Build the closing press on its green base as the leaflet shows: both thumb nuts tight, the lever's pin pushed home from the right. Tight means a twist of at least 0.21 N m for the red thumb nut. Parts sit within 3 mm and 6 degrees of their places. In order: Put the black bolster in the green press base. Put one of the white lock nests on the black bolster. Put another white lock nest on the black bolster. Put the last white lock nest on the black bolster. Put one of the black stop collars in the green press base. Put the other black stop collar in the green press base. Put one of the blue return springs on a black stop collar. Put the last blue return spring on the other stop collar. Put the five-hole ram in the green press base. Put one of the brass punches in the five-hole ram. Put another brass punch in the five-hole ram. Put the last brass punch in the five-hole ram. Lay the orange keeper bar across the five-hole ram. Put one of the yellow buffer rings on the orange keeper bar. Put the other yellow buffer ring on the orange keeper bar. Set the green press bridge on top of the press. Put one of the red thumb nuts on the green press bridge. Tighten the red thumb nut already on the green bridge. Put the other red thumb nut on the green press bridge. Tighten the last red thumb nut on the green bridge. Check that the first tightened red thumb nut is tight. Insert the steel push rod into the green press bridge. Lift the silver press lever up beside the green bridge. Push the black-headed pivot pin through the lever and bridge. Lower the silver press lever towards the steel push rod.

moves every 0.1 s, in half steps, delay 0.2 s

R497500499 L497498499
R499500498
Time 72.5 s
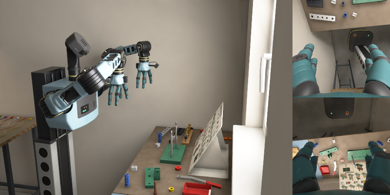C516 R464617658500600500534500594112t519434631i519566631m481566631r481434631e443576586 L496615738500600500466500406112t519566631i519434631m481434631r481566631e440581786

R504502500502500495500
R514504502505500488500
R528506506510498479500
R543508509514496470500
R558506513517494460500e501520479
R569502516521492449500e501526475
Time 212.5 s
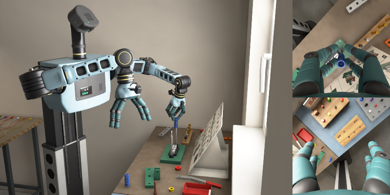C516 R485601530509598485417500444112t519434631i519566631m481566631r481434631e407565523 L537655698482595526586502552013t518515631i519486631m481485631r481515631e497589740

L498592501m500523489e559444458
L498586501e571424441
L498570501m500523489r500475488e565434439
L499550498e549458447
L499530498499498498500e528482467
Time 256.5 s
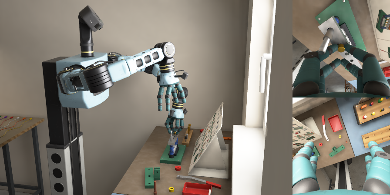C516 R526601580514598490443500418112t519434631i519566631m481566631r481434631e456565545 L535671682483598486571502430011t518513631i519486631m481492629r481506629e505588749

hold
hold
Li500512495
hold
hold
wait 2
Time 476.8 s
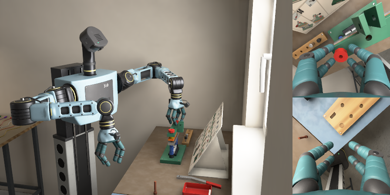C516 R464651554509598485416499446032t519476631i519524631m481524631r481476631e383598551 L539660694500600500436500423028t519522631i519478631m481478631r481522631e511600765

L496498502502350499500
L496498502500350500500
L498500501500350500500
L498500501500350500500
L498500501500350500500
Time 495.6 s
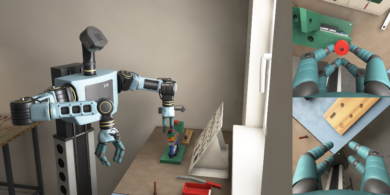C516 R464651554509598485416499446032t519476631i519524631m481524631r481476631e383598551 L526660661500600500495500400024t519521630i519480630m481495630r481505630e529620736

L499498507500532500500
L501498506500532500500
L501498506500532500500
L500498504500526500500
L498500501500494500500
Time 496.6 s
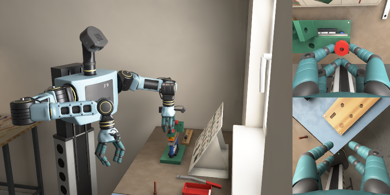C516 R464651554509598485416499446032t519476631i519524631m481524631r481476631e383598551 L527660662500600500475500403024t520521630i519480630m481495630r481505630e529620737

Lt500497499i500504499m500504498r500496498
Lt500502500i500498500m500498500r500502500
Lt500504500i500496500m500496500r500504500
Lt500508500i500492500m500489500r500511500
Lt499511500i500489500m500480500r500520500
L498498501t499508501i500493501
Lt499500501i500499500m500487500r500513500
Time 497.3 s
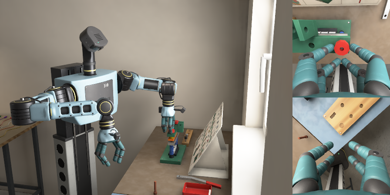C516 R464651554509598485416499446032t519476631i519524631m481524631r481476631e383598551 L526660662500600500475500403033t520525630i519476630m481491631r481509631e529620737

L499490498t499496501
L502468495
L510454477498500496500i500501500
L526460442496500493500e522482437
L542474406497502490500e527476409
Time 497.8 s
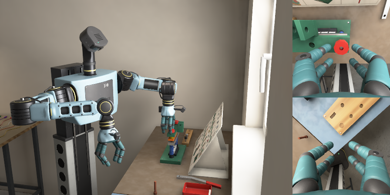C516 R464651554509598485416499446032t519476631i519524631m481524631r481476631e383598551 L527658661500600500474500403041t519529631i519471631m481473631r481527631e529619736

L555484379496504488500e526470390
L561490365496504484500
L563490361495504482500
L561492365494504483500
L556492374494504483500
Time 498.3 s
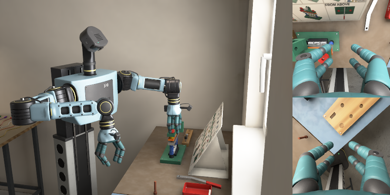C516 R464651554509598485416499446032t519476631i519524631m481524631r481476631e383598551 L537653640506600499473501404041t519528631i519471631m481472631r481528631e534615713

L550492388494502485500
L540494412494502488500
L527496439
L515498468
L507500487497500495500
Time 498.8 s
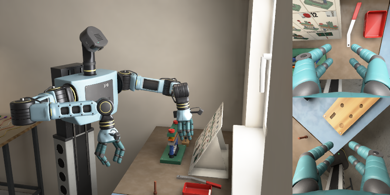C516 R464651554509598485416499446032t519476631i519524631m481524631r481476631e383598551 L547651617514599496471501404041t519528631i519471631m481472631r481528631e532611693

hold
hold
hold
hold
hold
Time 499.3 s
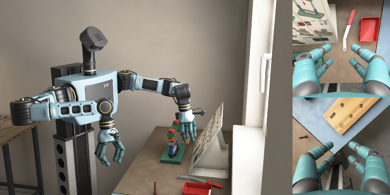C516 R464651554509598485416500446032t519476631i519524631m481524631r481476631e383598551 L549651614517598495471500404041t519528631i519471631m481472631r481528631e531611692

hold
L500498504
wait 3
L499500503 B500500502
B500500509
B500500519
B500500531
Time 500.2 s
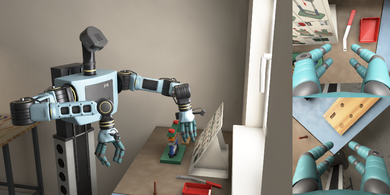C516 R464651554509598485416500445032t519476631i519524631m481524631r481476631e384598551 L549651615517598495471500404041t519528631i519471631m481472631r481528631e531611693

B501500541
B501500551
B501500559
B501501566
B501501572
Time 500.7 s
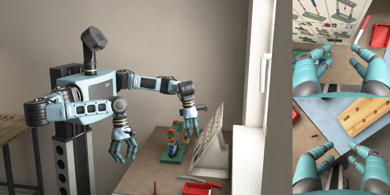C516 R479651561511599487424500435032t519476631i519524631m481524631r481476631e400598548 L556652632517598497484500401041t519528631i519471631m481472631r481528631e529611707

B501500575
B501500577
B501500577
B500500575
B500501571
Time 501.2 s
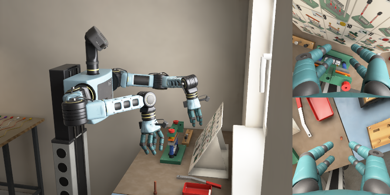C516 R509651583514599490445499417032t519476631i519524631m481524631r481476631e436598548 L564652672517598502512500401041t519528631i519471631m481472631r481528631e517611736

B501501566
B501500559
B501500551
B501500541
L497498499 B500500531
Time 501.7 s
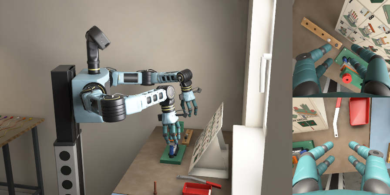C516 R531651610516598494468499405032t519476631i519524631m481524631r481476631e469598557 L560652711516598507537500407041t519528631i519471631m481472631r481528631e498611760

B500500520
B500500509
hold
hold
hold
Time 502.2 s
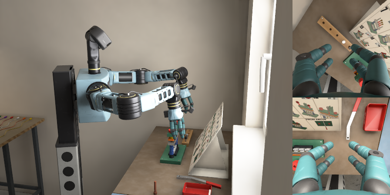C516 R537651622517598496479499402032t519476631i519524631m481524631r481476631e482598563 L556652725516598508547500412041t519528631i519471631m481472631r481528631e489611768

hold
hold
L499510503497522504500t500495500i500504500m500505500r500496500
L500522504497546508500
L501536506496576513500t500495500i500504500r500496500
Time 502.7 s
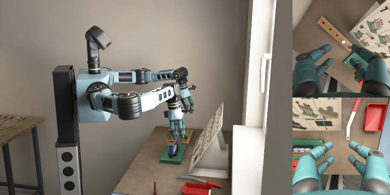C516 R537651622517598496478499402032t519476631i519524631m481524631r481476631e482598563 L556652725515598508546500411040t519528631i519471631m481472631r481528631e489611768

L504548507496598518500t500497500i500504500m500503500r500497500
L504556507498614521500t500496499i500506499m500506499r500494499
L505560506502622521500t500499500i500502500m500501500r500498500
L505562506507628521500t500495499i500506499m500506499r500494499
L505562504510630520500t500501501i500500501m500498501r500501501
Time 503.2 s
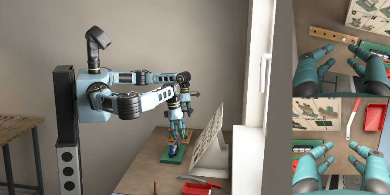C516 R537651622517598496478499402032t519476631i519524631m481524631r481476631e482598563 L557660726506600500488501401027t519521631i519478630m481479630r481522630e489613767

L505562504515630519500i500499501
L503562505517630516500
L503558505518622513500t500501500
L502552504518612509500
L500542504516590505500
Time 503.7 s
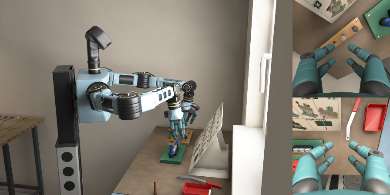C516 R537651622517598496478499402032t519476631i519524631m481524631r481476631e482598563 L558675727495599511411500455027t519522632i519478631m481478631r481521631e493615756

L499532503513568503500
L498518501507542501500
L498508501
hold
hold
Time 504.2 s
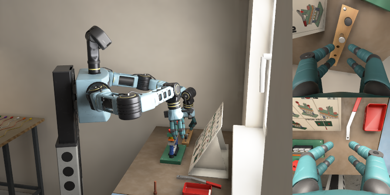C516 R537651622517598496478500402032t519476631i519524631m481524631r481476631e482598563 L559681727499598520400499498027t519522631i519478631m481478631r481522631e493616754

hold
hold
L496518500
L494538497
L494548497
L495544498
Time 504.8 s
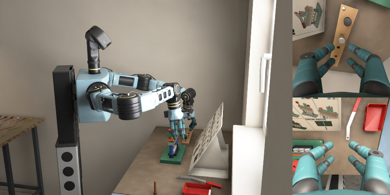C516 R537651622517598496478500402032t519476631i519524631m481524631r481476631e482598563 L559682727499598521400499500027t519522631i519478631m481478631r481522631e493617754

L496528500
L496514502
hold
hold
hold
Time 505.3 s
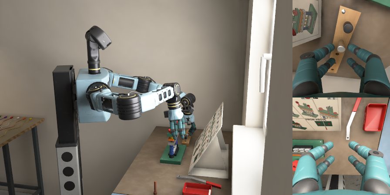C516 R537651622517598496478500402032t519476631i519524631m481524631r481476631e482598563 L558689727499598521400499500027t519522631i519478631m481478631r481522631e493620752

Lt500495500i500505500m500506500r500494500
hold
Lt500495500i500505500
Lt500494500i500505500m500506500r500494500
Lt500495500i500505500m500505500
Lt500498499i500503499m500503499r500497499
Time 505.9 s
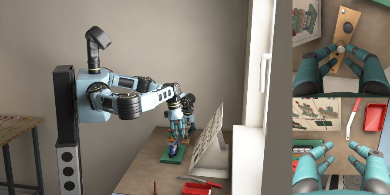C516 R537651622517598496478500402032t519476631i519524631m481524631r481476631e482598563 L558689726499598521400499500018t519517631i519483631m481483631r481516631e493620752

Lt500495497i500510496m500509496r500491496
Lt500491496i500516494m500514494r500486494
L498494501t500489496i500517493m500514494r500486494
L498476501t500489496m500510495r500490495
L496450497500496500500i500517492m500510495r500490495
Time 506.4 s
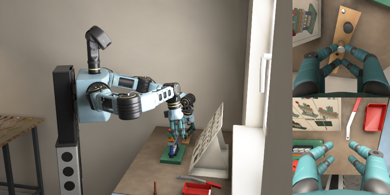C516 R537651622517599496478500402032t519476631i519524631m481524631r481476631e482598563 L558689727499598521400499500011t519514630i519486631m481494628r481506628e493620752

L487424484500482500500
L475402465500466500500t500489496
L464388444500448500500
L457380430500434500500
L452376421500426500500
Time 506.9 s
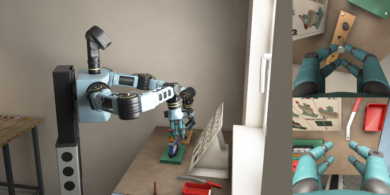C516 R537651622517599496478499402032t519476631i519524631m481524631r481476631e482598563 L557677723498598520401500489011t519513630i519486631m481494628r481506628e493616754

L451374417501422502500e511436460
L447374415501420502500e510418454
L446378413501416502500i500516493m500509496r500491496e505404453
L440400405501404502500e499426455
L435432396499392503500e501454454
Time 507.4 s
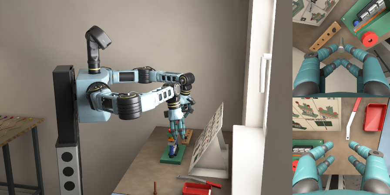C516 R537651622517599496478499402032t519476631i519524631m481524631r481476631e482598563 L547652707488598517419500441011t519513631i519486631m481494628r481506628e496605749

L436478398498388501500
L442516406498394501500
L452538425498414501500
L464540447499436503500t500490496m500508496r500492496
L477528469499460503500
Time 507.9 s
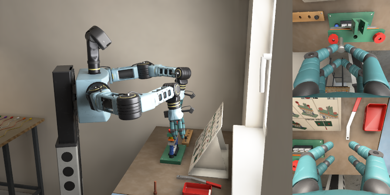C516 R537651622517599496478500402032t519476631i519524631m481524631r481476631e482598563 L536645687481598505477501403011t519513631i519486631m481494628r481506628e496596742

L486514487498480501500
hold
L496500500
hold
hold
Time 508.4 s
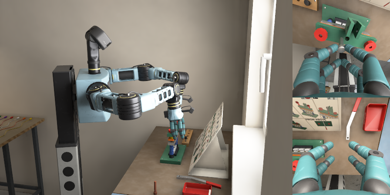C516 R537651622517598496478500402032t519476631i519524631m481524631r481476631e482598563 L533649681479598500500500400011t519513631i519486631m481494628r481506628e496599742

L497498499
L495500496
L495500491
L494502488
L494500488501500497500
L494500488
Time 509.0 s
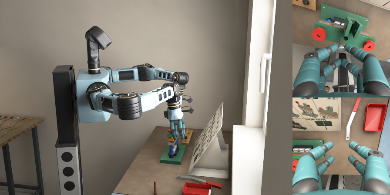C516 R537651622517598496478500402032t519476631i519524631m481524631r481476631e482598563 L532649680479598500500500400011t519513631i519486631m481494628r481506628e496599741

L494500488
L494502489
L496504493
L496506497
L498508501
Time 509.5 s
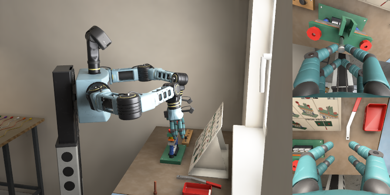C516 R537651622517598496478500402032t519476631i519524631m481524631r481476631e482598563 L532650677480598500500500400011t519513631i519486631m481494628r481506628e496599739

L498510501
L496510502
L496510502
hold
hold
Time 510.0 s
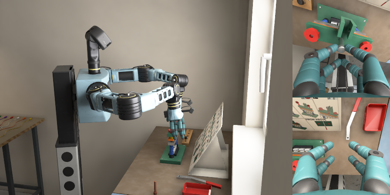C516 R537651622517598496478500402032t519476631i519524631m481524631r481476631e482598563 L532652677480598500500500400011t519513631i519486631m481494628r481506628e496600738

hold
hold
L496514502
L496528502
L498534501
L499528503
